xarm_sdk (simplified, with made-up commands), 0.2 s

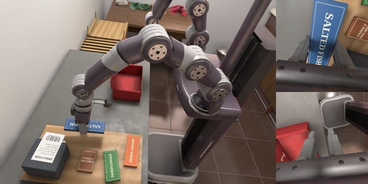R 283 -172 1020, -13 -1 -99, -99 1 13, 28. L 547 292 965, 5 1 -100, -6 100 1, 54. Base. Camera 378 731 1636, -4 -71 -71, -99 -5 11
right.set_servo_cartesian([282.8, -172.1, 1020.0, 172.5, -0.4, -90.2])
right.set_gripper_position(253)
left.set_servo_cartesian([546.6, 291.6, 965.4, 179.4, 2.8, -176.3])
left.set_gripper_position(485)
base.move(0.0, 0.0, 0.0)

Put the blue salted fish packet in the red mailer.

right.set_servo_cartesian([283.0, -172.1, 1020.1, 172.6, -0.3, -90.2])
left.set_servo_cartesian([530.8, 279.4, 999.9, 179.1, 3.4, -179.4])
left.set_gripper_position(479)
base.move(0.0, -0.1, 0.0)
